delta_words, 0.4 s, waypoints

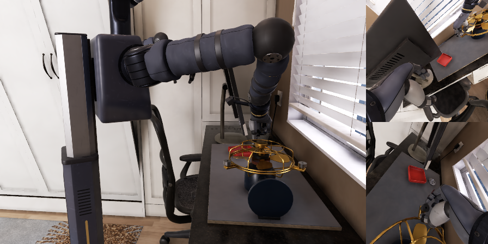R 273 310 959, -1 100 -1, 36 1 93, 18, tips 15 24 124, 15 70 125, 6 44 74, -10 40 66, -21 39 60. L -4 94 1290, -1 100 1, -100 -1 9, 56, tips 15 -11 124, 23 -83 125, 7 -82 125, -10 -40 66, -21 -39 60. Base. Camera 454, 0 23 97, 100 2 0

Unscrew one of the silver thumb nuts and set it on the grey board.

R right 1 down 1 cw 30 close 1t500501500i500500500m500500500r500500500l500500500 L near 1 tipaway 0 close 1t500500500i500500500m500500500r500500501l501500500 B500500500
